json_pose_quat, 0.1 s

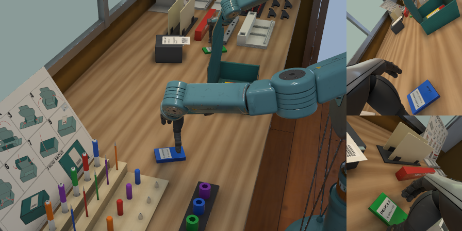R 625 -445 46, 1 -3 -100, 50 -86 3, 66, tips 15 6 124, 21 87 125, 4 88 126. L 582 331 96, 2 -3 -100, -50 87 -3, 96, tips 16 21 118, 21 -114 119, 4 -115 120. Base. Camera 274 1372 879, 24 -80 -55, -96 -29 1
{"right": {"position": [0.625, -0.445, 0.046], "rotation": [0.017, 0.965, 0.262, 0.003], "gripper": 0.066, "thumb": [0.015, 0.006, 0.124], "index": [0.021, 0.087, 0.125], "middle": [0.004, 0.088, 0.126]}, "left": {"position": [0.582, 0.331, 0.096], "rotation": [0.004, -0.256, 0.966, -0.014], "gripper": 0.096, "thumb": [0.016, 0.021, 0.118], "index": [0.021, -0.114, 0.119], "middle": [0.004, -0.115, 0.120]}, "base": [0.000, 0.000, 0.000]}

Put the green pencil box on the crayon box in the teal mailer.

{"right": {"position": [0.628, -0.449, 0.027], "rotation": [0.018, 0.965, 0.262, 0.004], "index": [0.021, 0.088, 0.125]}, "left": {"index": [0.021, -0.114, 0.120], "middle": [0.004, -0.116, 0.120]}}
